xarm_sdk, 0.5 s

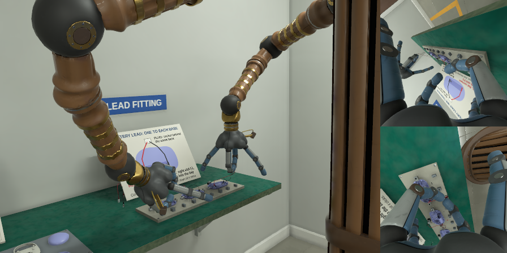R 473 -89 944, 3 -4 -100, -46 89 -5, 1, tips 0 -10 163, 129 0 170, 0 10 163, -129 0 170. L 453 245 948, 24 -80 -54, -17 52 -84, 12, tips 0 16 163, 144 0 160, 0 -16 163, -146 0 158. Base. Camera -320 846 1302, 74 -66 -13, -67 -74 -4
right.set_servo_cartesian([473.2, -89.0, 943.5, -177.3, 0.4, -152.7])
right.set_gripper_position(4)
right.move_thumb(0.0, -10.5, 163.4)
right.move_index(128.9, -0.2, 170.1)
right.move_middle(-0.4, 10.0, 162.9)
right.move_ring(-129.5, -0.2, 169.5)
left.set_servo_cartesian([453.2, 245.1, 947.7, -123.0, -0.5, -162.9])
left.set_gripper_position(54)
left.move_thumb(0.0, 15.9, 163.1)
left.move_index(143.7, 0.0, 159.7)
left.move_middle(0.2, -16.2, 162.7)
left.move_ring(-146.0, 0.0, 157.7)
base.move(0.0, 0.0, 0.0)

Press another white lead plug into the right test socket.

right.set_servo_cartesian([475.6, -90.4, 943.0, -178.8, -0.9, -113.8])
right.set_gripper_position(0)
right.move_thumb(0.0, -8.0, 160.6)
right.move_index(129.8, -0.2, 169.9)
right.move_middle(-0.3, 7.6, 161.1)
right.move_ring(-129.5, -0.2, 169.4)
left.set_servo_cartesian([491.9, 208.5, 953.1, -129.3, -1.6, -157.2])
left.move_thumb(0.0, 15.8, 163.1)
left.move_index(147.1, 0.0, 156.4)
left.move_middle(0.2, -16.1, 162.8)
left.move_ring(-146.1, 0.0, 157.8)
base.move(0.1, 0.0, 0.0)
